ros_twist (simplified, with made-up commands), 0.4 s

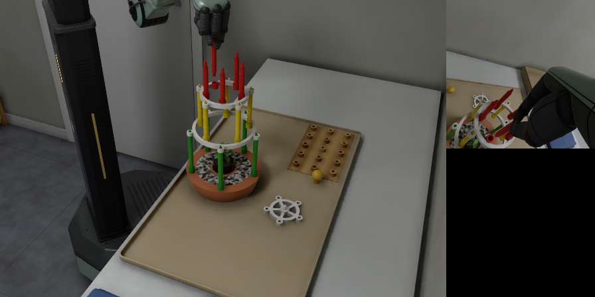R 145 -512 420, 0 -3 -100, 14 -99 3, 0, tips 20 45 149, 22 67 150, 8 54 76, -14 51 68. Base. Camera -276 -1494 907, 33 72 -60, 91 -41 0

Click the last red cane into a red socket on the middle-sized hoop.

twist: {linear: {x: 0.008, y: 0.004, z: -0.043}, angular: {x: 0.01, y: 0.02, z: 0.00}}
gripper: {position: 0.000}
thumb: {thumb_x: 0.000, thumb_y: 0.000, thumb_z: 0.000}
index: {index_x: 0.000, index_y: 0.000, index_z: 0.000}
middle: {middle_x: 0.000, middle_y: 0.000, middle_z: 0.000}
ring: {ring_x: 0.000, ring_y: 0.000, ring_z: 0.000}
cmd_vel: {linear: {x: 0.000, y: 0.000}, angular: {z: 0.000}}
